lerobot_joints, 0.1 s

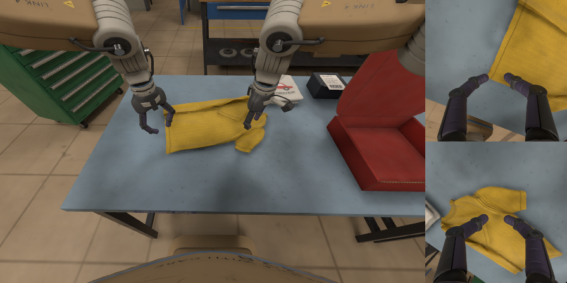R joints 113 5 -114 75 -72 16 20, 493 -137 95, 16 -3 -99, -75 64 -14, 28, tips 0 -23 146, 0 22 147. L joints 119 11 -125 81 -60 28 -71, 472 169 90, 4 -4 -100, 61 -79 6, 27, tips 0 23 146, 0 -21 146. Torso joints 423. Base. Head 0 52. Camera 105 0 485, 61 0 -79, 0 -100 0
{"right_j1.pos": 113.5, "right_j2.pos": 5.3, "right_j3.pos": -113.9, "right_j4.pos": 74.9, "right_j5.pos": -72.4, "right_j6.pos": 16.3, "right_j7.pos": 19.5, "right_grip.pos": 22, "right_thumb_x.pos": 0.0, "right_thumb_y.pos": -22.6, "right_thumb_z.pos": 146.3, "right_index_x.pos": 0.0, "right_index_y.pos": 22.1, "right_index_z.pos": 146.6, "left_j1.pos": 118.9, "left_j2.pos": 10.9, "left_j3.pos": -125.4, "left_j4.pos": 81.4, "left_j5.pos": -60.4, "left_j6.pos": 28.3, "left_j7.pos": -71.4, "left_grip.pos": 22, "left_thumb_x.pos": 0.0, "left_thumb_y.pos": 22.5, "left_thumb_z.pos": 145.9, "left_index_x.pos": 0.0, "left_index_y.pos": -21.5, "left_index_z.pos": 146.3, "t1.pos": 422.8, "forward.pos": 0.0, "left.pos": 0.0, "turn_left.pos": 0.0, "pan.pos": -0.1, "tilt.pos": 52.0}

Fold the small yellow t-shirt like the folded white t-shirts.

{"right_j1.pos": 114.4, "right_j2.pos": 5.3, "right_j3.pos": -115.1, "right_j4.pos": 77.4, "right_j5.pos": -71.3, "right_j6.pos": 18.9, "right_j7.pos": 27.0, "right_grip.pos": 22, "right_thumb_x.pos": 0.0, "right_thumb_y.pos": -22.6, "right_thumb_z.pos": 146.2, "right_index_x.pos": 0.0, "right_index_y.pos": 21.6, "right_index_z.pos": 146.6, "left_j1.pos": 119.6, "left_j2.pos": 10.2, "left_j3.pos": -125.8, "left_j4.pos": 83.4, "left_j5.pos": -59.6, "left_j6.pos": 28.7, "left_j7.pos": -74.5, "left_grip.pos": 22, "left_thumb_x.pos": 0.0, "left_thumb_y.pos": 22.9, "left_thumb_z.pos": 145.9, "left_index_x.pos": 0.0, "left_index_y.pos": -21.6, "left_index_z.pos": 146.2, "t1.pos": 423.1, "forward.pos": 0.2, "left.pos": 0.0, "turn_left.pos": 0.0, "pan.pos": -0.1, "tilt.pos": 51.9}
